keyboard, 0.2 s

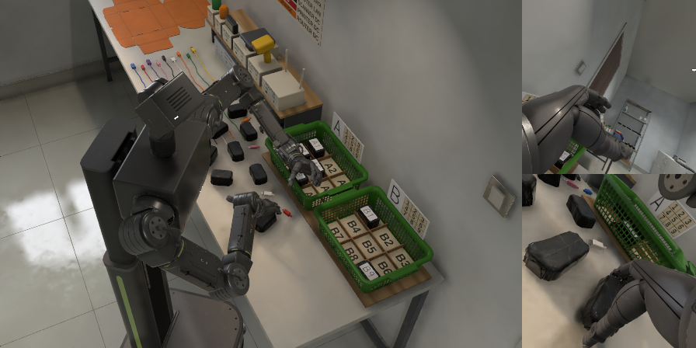R 28 1548 1237, -1 100 0, 65 1 76, 81, tips 13 -14 102, 17 92 103, 3 91 105, -10 92 100, -24 88 86. L 145 1314 1196, -24 0 -97, -84 50 21, 66, tips 13 0 105, 18 -78 106, 3 -78 105, -10 -79 102, -23 -78 90. Base. Camera 2370, 1 73 68, 100 -1 0

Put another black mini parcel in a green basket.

R> d1 f1 s1 x12 thumb 0 8 -1 index 0 -5 0 middle 0 -7 -1 ring 0 -4 0 little 0 -3 1 L> x1
